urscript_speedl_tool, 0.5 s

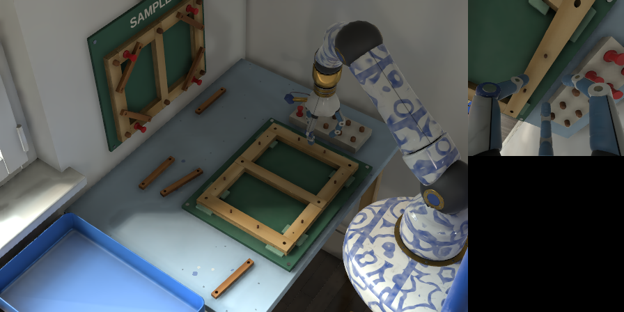R 234 1300 1327, -1 100 -2, 57 2 82, 60, tips 0 -40 147, 33 19 147, -32 18 147. Base. Camera 1352, 0 72 69, 100 0 0

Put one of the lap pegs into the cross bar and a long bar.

speedl(in_tool([-0.063, 0.202, -0.014, -0.03, 0.01, -0.05]), a=5)
rq_move(203)
set_thumb([0.000, 0.021, 0.000])
set_index([-0.018, -0.011, 0.000])
set_middle([0.015, -0.011, 0.000])
set_base([0.000, 0.000, 0.000])
